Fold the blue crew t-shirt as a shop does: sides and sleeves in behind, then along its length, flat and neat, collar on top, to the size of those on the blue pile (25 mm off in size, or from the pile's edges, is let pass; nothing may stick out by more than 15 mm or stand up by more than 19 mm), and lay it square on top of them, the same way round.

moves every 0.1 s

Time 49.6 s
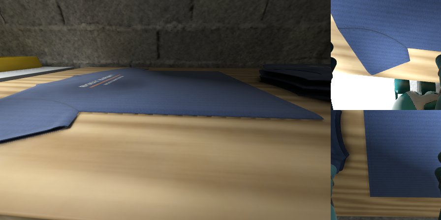C528 R549456334500600500400500501126t500425646i512574647m488574647e599414281 L440471309500600501600500500126t500575645i512426647m488426647e379427270 E500528

hold
R500497500e501503502 L500498500
R500491499e502506506 L500492500e499502504
R500484499501500500500e503504508 L501484499e499500506
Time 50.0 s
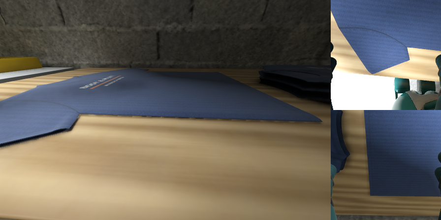C528 R549455333500600501400500501126t500425646i512574647m488574647e599417282 L440470309500600501600500500126t500575645i512426647m488426647e379429270 E500528

R500477500e501498507 L501478499501500500500e500493505
R500472499501500500500e498493506 L500473499e501488503
R500471498e496490504 L500472499e502486502
R500477499e496488502 L500477500500500500500e502485500
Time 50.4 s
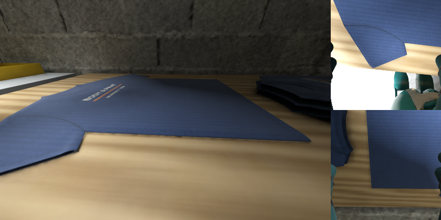C528 R549452332499600502400499501126t500425646i512574647m488574647e599425283 L440468307500600502600500500126t500575645i512426647m488426647e380435270 E500528

R500480500e496487501 L500480500e502485499
R500480500501500500500e497486499 L500481499e501484498
R500479499e497484497 L500480499501500500500e501483497
R499478499e495483497 L500478499e502481496
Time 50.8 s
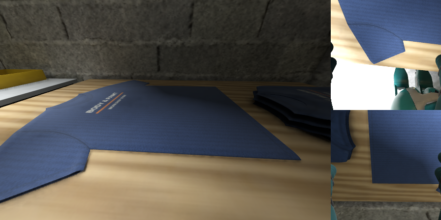C528 R549454330499600503400499501126t500425646i512574647m488574647e597429281 L440470305500600503600500500126t500575645i512426647m488426647e381438268 E500528

R500479499e494484497 L500479499e504482495
R500480500e493484495 L500480500e504481495
R500482500e492485494 L500483500e504483494
R500485501e490489495 L500485500e505485494
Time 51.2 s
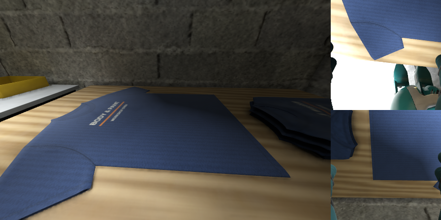C528 R549456329500600503400499501126t500425646i512574647m488574647e594432278 L440472304500600503600500500126t500575645i512426647m488426647e382441265 E500528

R500488502e488490494 L500488501499500500500e507488494
R500498503498500500500e487492492 L500496502e508493494
R500505504498500500500 L500503503498500500500e505501498
R500507504
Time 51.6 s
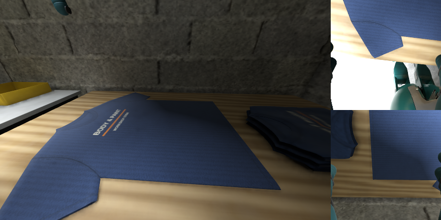C528 R549466330499600500400499501126t500425646i512574647m488574647e589439275 L440481305500600500600500500126t500575645i512426647m488426647e385448262 E500528

L500505501
hold
hold
R500498498500500500500 L500498499 E498500
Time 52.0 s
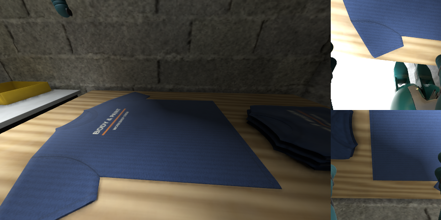C528 R549465330500600501400500501126t500425646i512574647m488574647e589439276 L440480305500600500600500500126t500575645i512426647m488426647e385448263 E500528

E481504
E451510
E418517
R500498499 E396521
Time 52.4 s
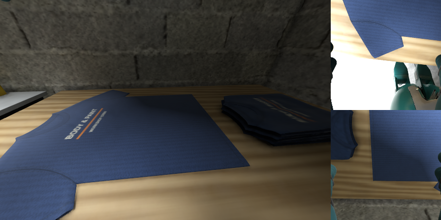C530 R525464339500600500402500479126t500425646i512574647m488574647e576438295 L424479290500600500598500522126t500575645i512426647m488426647e380447237 E487531

E393522
E410518
E443512
hold
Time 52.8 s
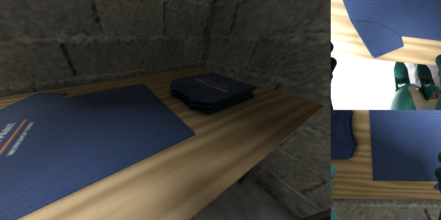C534 R484462341500600500416500445126t500425646i512574647m488574647e547437318 L407477260500600500583500555126t500575645i512426647m488426647e384445195 E466535

hold
hold
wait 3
E502500
E518501
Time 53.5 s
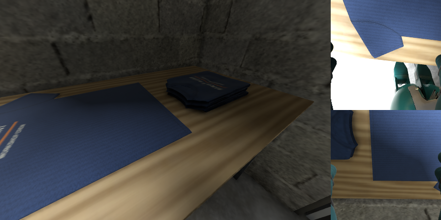C535 R481462341500600500417500444126t500425646i512574647m488574647e545436319 L406477259500600500582500557126t500575645i512426647m488426647e384445193 E465535

E547503
E580506
E606508
E616509
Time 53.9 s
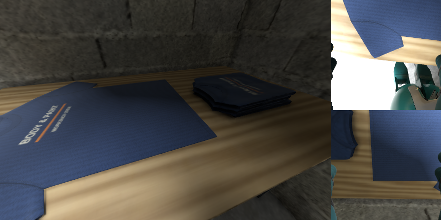C536 R513461342500600500405500469126t500425646i512574647m488574647e569436303 L418477283500600500595500532126t500575645i512426647m488426647e379445226 E481536

E607508
E581506
hold
hold
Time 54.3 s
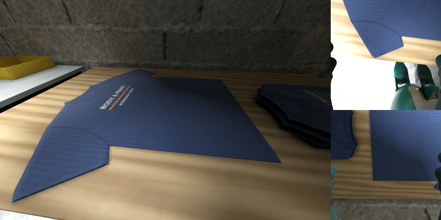C538 R556461328500600500400500507126t500425646i512574647m488574647e592435271 L446476310500600501600500493126t500575645i512426647m488426647e388444272 E504538

hold
hold
hold
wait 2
R500501499500499500500t500507500i500494500m500494500 L499501500500499500500t500493500i500507500m500507500
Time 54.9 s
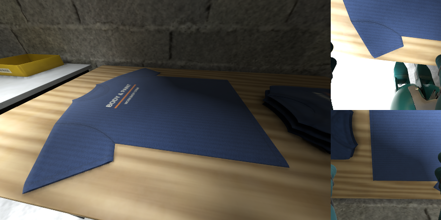C538 R558461327500600500400500510126t500425646i512574647m488574647e593435269 L448476311500600501600500491126t500575645i512426647m488426647e389444275 E505538

R500503499500498500500t500512500i500488500m500488500e503498497 L498502501500498500500t500488500i500512500m500512500e498496497
R501506498500496500500t500511500i500489500m500489500e505498496 L497505502500497500500t500488500i500512500m500512500e497495496
R501509497500495500500t500509499i500490499m500490499e507499496 L496507502500495500500t500490500i500511500m500511500e496496495
R501513497500493500500t500507500i500489500m500489500e509500495 L495510502500493500500t500493500i500511500m500511500
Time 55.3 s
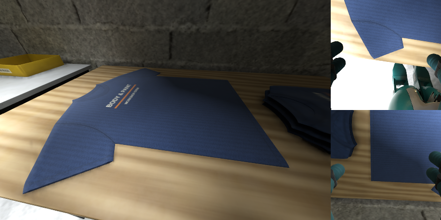C538 R558463326500600500400500505106t500437646i512561647m488561647e595435268 L446478312500600500600500496106t500562646i512439647m488439647e388443273 E505538

R502515496500492500500t500506500i500489500m500489500e510499494 L493512504500492500500t500495500i500511500m500511500
R503517495500490500500t500506500i500488500m500488500e511499492 L492514505500490500500t500495500i500511500m500511500
R503520494500489500500t500506500i500489500m500489500e511500492 L491516505500489500500t500494500i500511500m500511500
R503523494500488500500t500507500i500489500m500489500e512505494 L491518505500488500500t500493500i500511500m500511500
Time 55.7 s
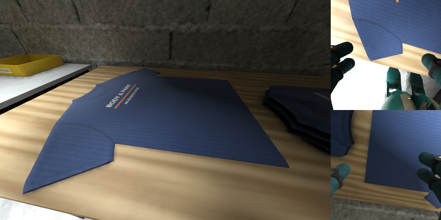C538 R559471324500600501401500490085t500445646i512548647m488548647e600435265 L443484314500600500599500510086t500555646i512452647m488452647e385445272 E505538

R503524494500487500500t500508500i500488500m500488500 L490520505500487500500t500492500i500511500m500511500
R503525493500486501500t500509500i500495500m500495500 L489521506501486500500t500491500i500505500m500505500
R504525493500485501500t500509500i500495500m500495500 L488521507501485501500t500491500i500505500m500505500
R504528492500484500500t500509500i500497500m500497500 L488523507500484500500t500491500i500504500m500504500
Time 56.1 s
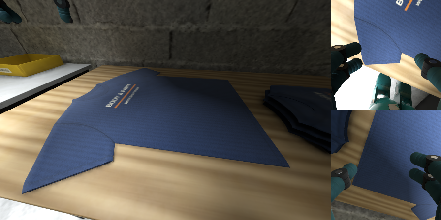C538 R561482321499600501405500469067t500455646i512539647m488539647e605440263 L439493317500600501595500531067t500546646i512461647m488461647e383448270 E505538

R504529492500484500500t500509500 L487524507500484500500t500491500
R504530492500483500500t500501499i500495499m500495499 L486524507500483500500t500499499i500505499m500505499
R504531492500483500500t500508499i500490499m500490499 L487524508500483500500t500491498i500510498m500510498
R504531492500483500500t500503500i500498500m500498500e509511494 L487525508500483500500t500497500i500502500m500502500
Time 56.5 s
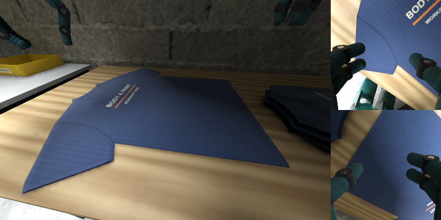C538 R563495317500600501416500446055t500461645i512533646m488533646e610446260 L433503320500600500584500554054t500539645i512467646m488467646e380452269 E505538

R504531492500483500500t500510499i500496500m500496500 L486526508500483500500i500497500m500497500
R505531492500483500500t500499500i500505500m500505500 L486525507500483500500i500495501m500495501
R504531491499483500500i500504500m500504500 L487526507500483501500t500501500
R504530492500483500500 L487525507501483501500
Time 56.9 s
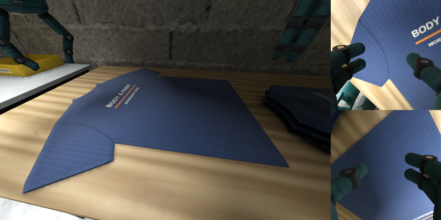C538 R564509314500600500432500426051t500466645i512533646m488533646e614452258 L427515323500600500568500574053t500536646i512465647m488465647e379456268 E505538

R504529492500483500500 L487524508501484500500
R504528492500484500500 L487523507500484500500
R503527493500485500500 L488522506500485500500
R503526493500486500500 L489521506500486500500
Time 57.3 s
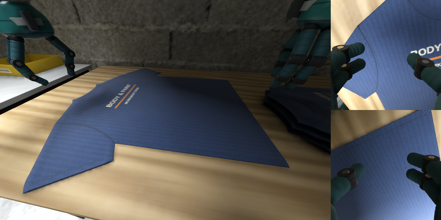C538 R566521311500600500452500412054t500464645i512535646m488535646e616458256 L422525327500600500548500588054t500536646i512465647m488465647e378460267 E505538

R503525493500487500500 L490520506500486500500
R503523494500488500500 L491518506501487500500
R503521495500488500500 L491517505501489500500
R502518495500489501500 L492515504500490500500
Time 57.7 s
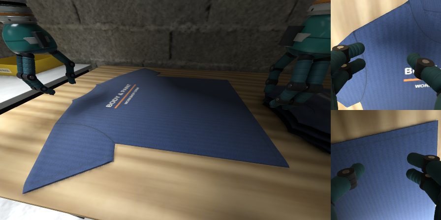C538 R567531308500600500470500405054t500464645i512535646m488535646e618462254 L418533329500600500530499595054t500536646i512465647m488465647e378464267 E505538

R502516496500491500500 L493513504500491500500
R502513496501493500500 L494511503500493500500
R501511497501494500500 L496509502500494500500
R501507498500496500500 L497505502500496501500
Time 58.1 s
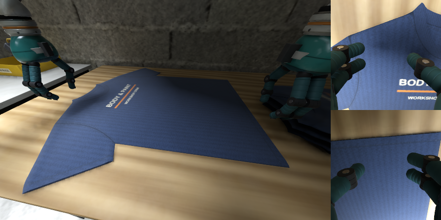C538 R568537306500600501482501402054t500464645i512535646m488535646e619465253 L415538331500600500518500598054t500536646i512465647m488465647e379466267 E505538

R500504499 L498503501500498501500
R500502500500499500500 L499502501500499500500
L500501500
hold
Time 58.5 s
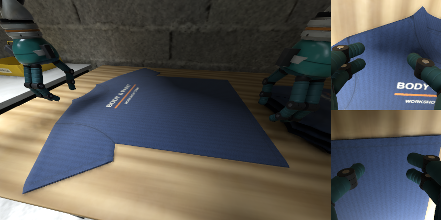C538 R568539306500600500484500401054t500464645i512535646m488535646e619466253 L414539331500600500516500599054t500536646i512465647m488465647e379467268 E505538

hold
R501503500 L499502500
R501506500 L499506500
R500510500 L500511500
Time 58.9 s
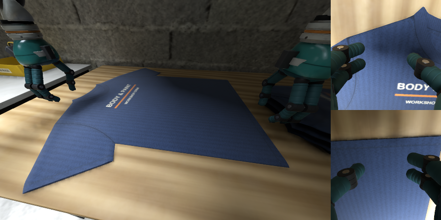C538 R568540306500600500484500401054t500464645i512535646m488535646e619466253 L414539331500600500516500599054t500536646i512465647m488465647e379467268 E505538

R499513500 L500514500
R500516500 L500516500
R500517500 L500516500
R500516500 L501516500
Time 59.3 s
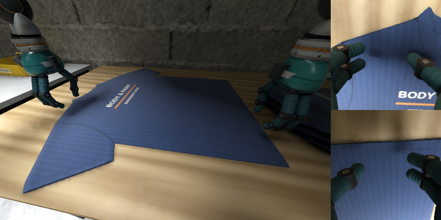C538 R568546306500600500484500401054t500464645i512535646m488535646e618470254 L414546331500600500516500599054t500536646i512465647m488465647e380470268 E505538

R500515500 L500515499
R500512500 L500511500
R500507500 L500508500
R500503500
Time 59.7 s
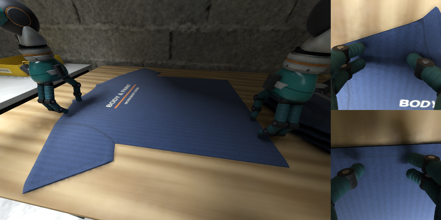C538 R568551306500600500484500401054t500464645i512535646m488535646e618472254 L415551331500600500516500599054t500536646i512465647m488465647e380473269 E505538

hold
hold
R500502500 L500501500
R500504500 L500503500
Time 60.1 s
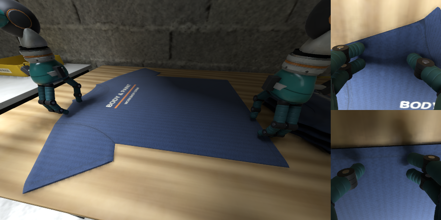C538 R568552306500600500484500401054t500464645i512535646m488535646e617473254 L414552331500600500516500599054t500536646i512465647m488465647e380473269 E505538

R499507500 L500504500
R499508500 L500505500
R500506500 L500504500
R501504500 L500503500
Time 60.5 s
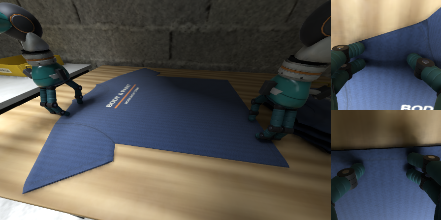C538 R568555306500600500484500401054t500464645i512535646m488535646e617474254 L415554331500600500516500599054t500536646i512465647m488465647e381474269 E505538

hold
R500501500
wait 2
R500501500 L500501500
R500503500 L500503500
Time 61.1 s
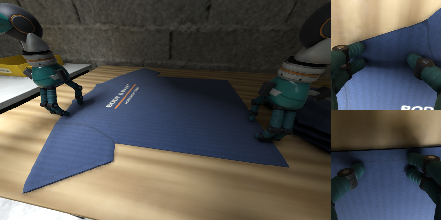C538 R568556306500600500484500401054t500464645i512535646m488535646e617475254 L415554331500600500516500599054t500536646i512465647m488465647e381474269 E505538

hold
hold
R500502500499500500500t500504500i500496500m500496500 Lt500496500i500504500m500504500
R500503500t500512500i500488500m500488500 L500502500499500500500t500488500i500512500m500512500
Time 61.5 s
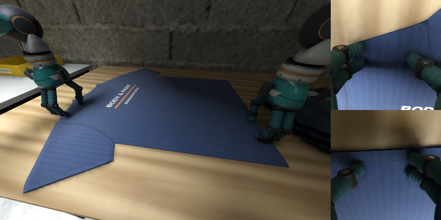C538 R568556306500600500484500401054t500464645i512535646m488535646e617475254 L415555331500600500516500599054t500536645i512465647m488465647e381475269 E505538

R500502500499500500500 Li500512500
Rt500512500i500489500m500489500 Lt500488500i500511500m500511500
Rt500509498i500494499m500494499 Lt500490497i500507498m500507498
Rt500518494i500487496m500487496 Lt500481494i500514496m500514496
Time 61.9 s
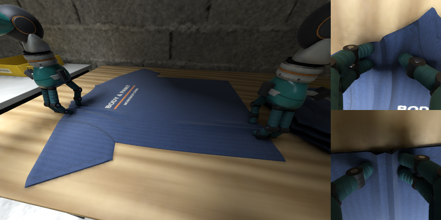C538 R568556306500600499484499401030t500476645i512523646m488523646e616475255 L415555331500600500516500599029t500524645i512478646m488477646e381475269 E505538

Rt500523491i500482494m500482494 Lt500478491i500517494m500517494
Rt500517494i500486496m500486496 Lt500485494i500512496m500513496
Rt500507498i500493499m500493499 Lt500495499i500505499m500506499
Rt500501501i500498501m500498501 Lt500501502i500501501m500501501
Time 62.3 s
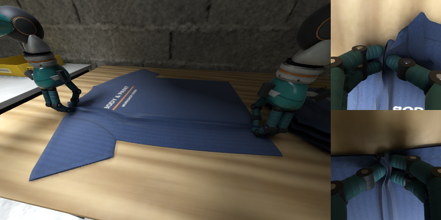C538 R568556306500600499484499401004t500491640i512512643m488511643e616475255 L415555331500600499516501599003t500509640i512489643m488489643e381475269 E505538

Rt500499502i500500501m500500501 Lt500503503i500499502m500499502
Rt500497502i500501501m500501501 Lt500504503i500499502m500498502
R500501500t500497502i500501501m500501501 L500501500
Rt500497502i500502502m500502502 Lt500503502i500499501m500498501
Rt500497502 Lm500499501
Lt500503501m500498501
hold
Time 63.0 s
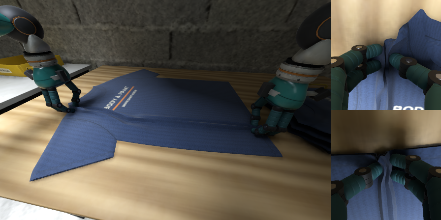C538 R568556306500600499484499401009t500487644i512513646m488513646e616475255 L415555331500600499516501599009t500514644i512488646m488487645e381475269 E505538

Rt500503499i500498499m500498499 Lt500498500i500502500m500502500
R500503500t500511496i500492497m500491497 L500502501t500490496i500508497m500508497
Rt500518491i500486494m500485494 Lt500482492i500514494m500514495
Rt500518491i500485494m500485494 L500502500t500481491i500515493m500515494
Rt500517491i500485494m500486494 Li500514494
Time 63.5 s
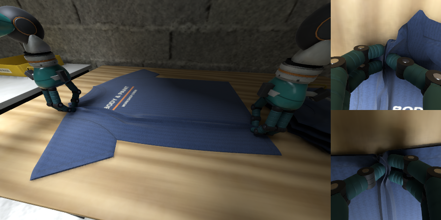C538 R568557306500600499484499401002t500491643i512510644m488510644e616475255 L415555331500600499516501599001t500508642i512490645m488490644e381475269 E505538

Lm500514494
Rt500517491m500486494
Li500515493
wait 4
R501500501 L500500500
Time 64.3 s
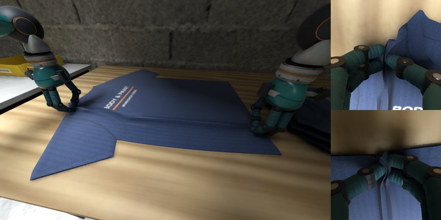C538 R568557306500600499484499401002t500491643i512509645m488510644e616475255 L415555331500600499516501599001t500508643i512490645m488490644e381475269 E505538

R501498501 L500498501
R501495502t500518491 L500494502t500483491
R501491503 L500490503
R501487503 L500487504
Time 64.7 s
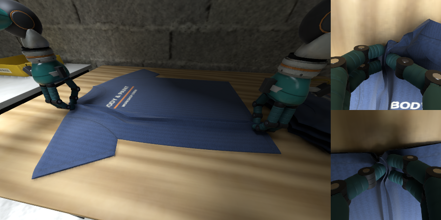C538 R569553307500600499484499401001t500491643i512509645m488509645e617474255 L415552332500600499516501599001t500508643i512490645m488490645e381474269 E505538

R501486503i500486494 L500486504
R502485504m500485494 L500485505
R502483505 L500483505
R501482505501500500500t500518490 L500482505
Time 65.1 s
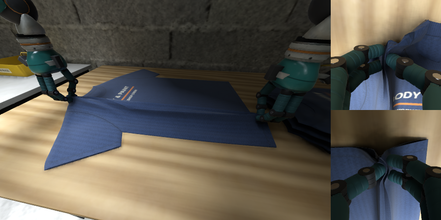C538 R569547309500600499484499401001t500491643i512509645m488509645e617471255 L415546334500600499516501599001t500508643i512490645m488490645e381471270 E505538

R501482505i500485494 L500482505
R501483505 L500482505
R502483505t500519490 L500483505501500500500
R502484504 L500484505
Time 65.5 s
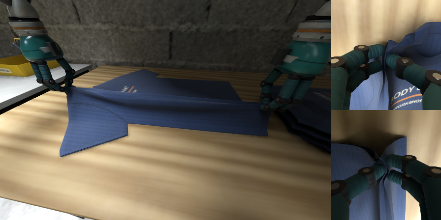C538 R570539311500600500484500401000t500491643i512508645m488509645e617467255 L415537336500600500516500599001t500508643i512490645m488490645e382468271 E505538

R502485504m500485493 L500485504
R501487503 L500487503
R501490503e500491501 L500490503
R501493502e500493500 L500493503
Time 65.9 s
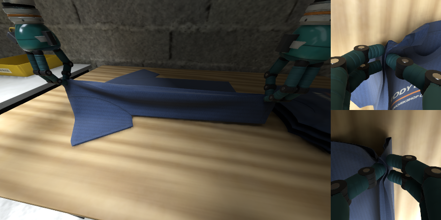C538 R570533312500600500484500401000t500491644i512508645m488508645e617464255 L415532338500600500516500599001t500508643i512490645m488490645e382465271 E505538

R500495501 L500496501
L500497500
L500500500
hold
hold
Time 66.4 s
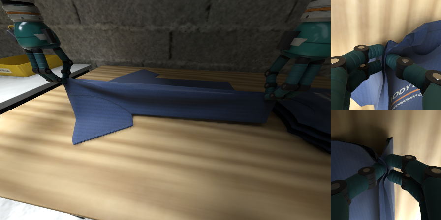C538 R570532312500600500484500401000t500491644i512508645m488508645e617464255 L415531338500600500516500599001t500508643i512490645m488490645e383465271 E505538

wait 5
R501499501 L500499501
R501497502501500500500 L500497502
R501495504 L501495504
R501492505 L501493505501500500500
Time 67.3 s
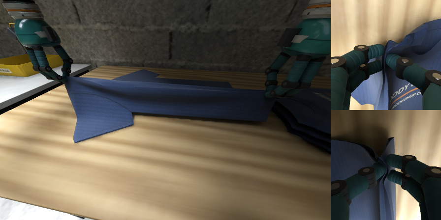C538 R570531314500600501484501401000t500491644i512508645m488508645e617463255 L415529339500600500516500599001t500508643i512490645m488490645e383465272 E505538

R501490507501500500500 L501490507
R501488509 L500488509501500500500
R502487510502500499500 L501487510502500500500
R502485511 L502485511
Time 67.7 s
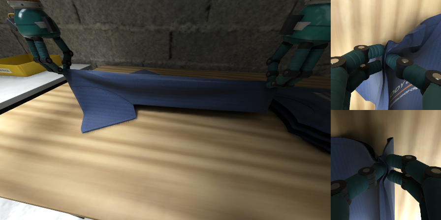C538 R571526318501600503484503401000t500491644i512508645m488508645e616461257 L416524343500600503516497599001t500508643i512490645m488490645e385463274 E505538

R502483513502500500500 L502483512502500500500
R502483513502500500500 L502482514502500500500
R503482514 L502481514502500500500m500514494
R503481514502500499500 L502481514502500500500
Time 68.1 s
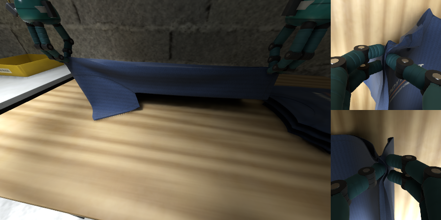C538 R572519323501600505484505401000t500491644i512508645m488508645e614458259 L417517348501600505516495599001t500508643i512490645m488490645e388461277 E505538

R502481514503500499500 L502481515502500500500
R502480515 L503480515503500500500
R503480515502500500500 L502480515503500500500m500514494
R502481514503500500500 L502481514502500500500
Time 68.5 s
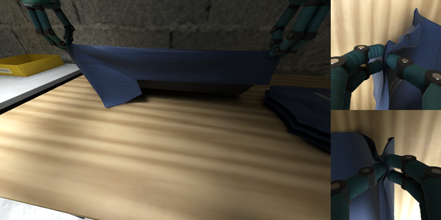C538 R573510329501600508484508402000t500491644i512508645m488508645e611455261 L418509355501600508516491598001t500508643i512490645m488491645e393457280 E505538

R502482514 L502481514502500500500
R502482514502500499500 L502482513502500500500
R502483513502500499500 L501483513502500500500
R502484512502500500500 L502484512502500500500
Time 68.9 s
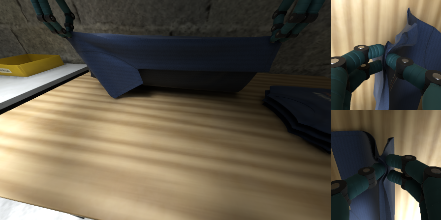C538 R574501336502599511484512402000t500491644i512508645m488508645e608453263 L419500361502599511516489598001t500508643i512490645m488491645e399454283 E505538

R502485510502500500500 L502485510502500500500
R502488509e494491503 L502487509502500500500
R502490508501500499500 L500490508m500514494
R501491506 L500491507501500500500
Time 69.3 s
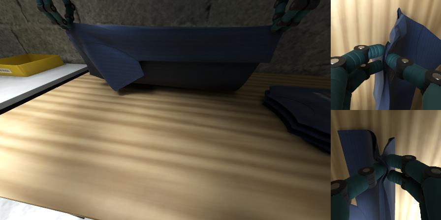C538 R575496340502599513484513402000t500491644i512508645m488508645e605449265 L419495365502599513516487598001t500508643i512490645m488491645e404451285 E505538

R501494504501500500500 L501494504501500500500
R500496503 L501496503
hold
hold
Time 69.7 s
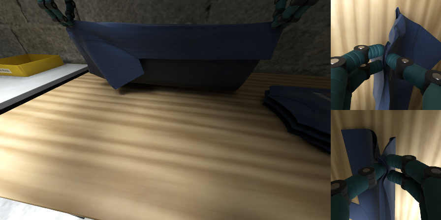C538 R575495341502599514484514402000t500491644i512508645m488508645e604449266 L420493366502599514516486598001t500508643i512490645m488491645e406450286 E505538

hold
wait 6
R501501499 L499501499
R500502497 L499502497
R499504495 L499504495
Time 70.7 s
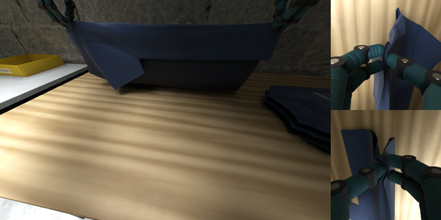C538 R575496340502599514484514402000t500491644i512508645m488508645e605449265 L419494366502599514516486598001t500508643i512490645m488491645e405451286 E505538

R499505494 L499505494
R499507492501501500500 L498507492501500500500
R499509489 L499509490
R499511487 L498511487
